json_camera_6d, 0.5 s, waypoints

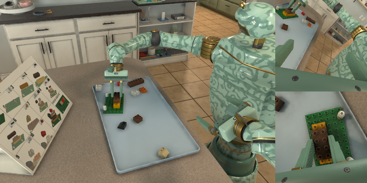R -104 16 1115, 0 99 16, -100 0 -2, 31. L 250 59 728, -32 -31 90, 83 -55 11, 110. Base. Camera 707, 0 -82 -57
{"right": {"position": [-0.104, 0.016, 1.115], "rotation": [0.016, 0.159, -0.987, -1.000, 0.000, -0.016], "gripper": 0.031}, "left": {"position": [0.250, 0.059, 0.728], "rotation": [-0.463, -0.774, -0.432, 0.826, -0.553, 0.106], "gripper": 0.110}, "base": [0.000, 0.000, 0.000]}

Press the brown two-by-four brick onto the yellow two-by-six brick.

{"right": {"position": [-0.103, 0.032, 1.123], "rotation": [0.019, 0.187, -0.982, -1.000, -0.002, -0.020], "gripper": 0.000}, "left": {"position": [0.250, 0.059, 0.728], "rotation": [-0.462, -0.774, -0.432, 0.827, -0.553, 0.106], "gripper": 0.110}, "base": [0.000, 0.000, 0.000]}
